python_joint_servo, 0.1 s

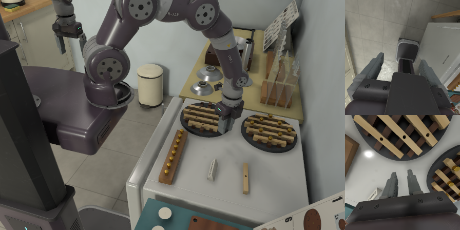R joints 54 31 56 64 1 28 75, 297 -517 65, 1 0 -100, 76 -65 1, 27. L joints -7 20 11 120 0 30 7, 387 147 231, 0 0 -100, 0 -100 0, 94. Torso joints 831. Base. Camera -475 -504 704, 76 19 -62, 27 -96 3
right.servo_j([0.951, 0.549, 0.983, 1.114, 0.017, 0.489, 1.309])
right.gripper.move(0.027)
left.servo_j([-0.124, 0.343, 0.192, 2.088, 0.003, 0.518, 0.121])
left.gripper.move(0.094)
torso.move(0.831)
base.move(0.000, 0.000, 0.000)

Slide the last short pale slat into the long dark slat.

right.servo_j([1.050, 0.545, 0.985, 1.124, 0.017, 0.483, 1.376])
left.servo_j([-0.124, 0.343, 0.192, 2.088, 0.002, 0.518, 0.122])
